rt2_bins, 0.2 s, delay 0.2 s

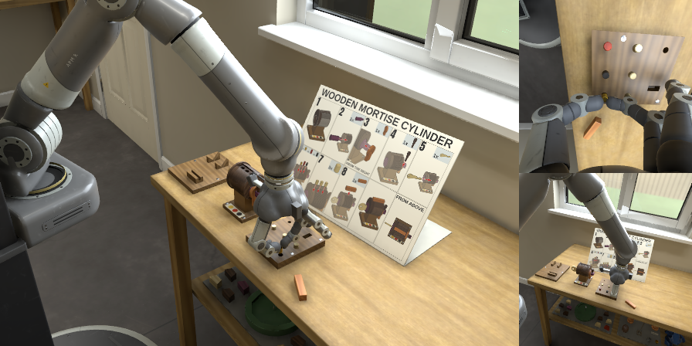R 366 -443 837, 5 -1 -100, 97 -22 5, 3, tips 0 -16 158, 30 106 171, 0 11 160, -30 110 169. Camera -364 -1014 1597, 64 56 -52, 66 -75 0

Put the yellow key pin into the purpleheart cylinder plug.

0 139 150 143 128 128 128 255 128 128 128 128 127 129 128 128 128 128 124 130
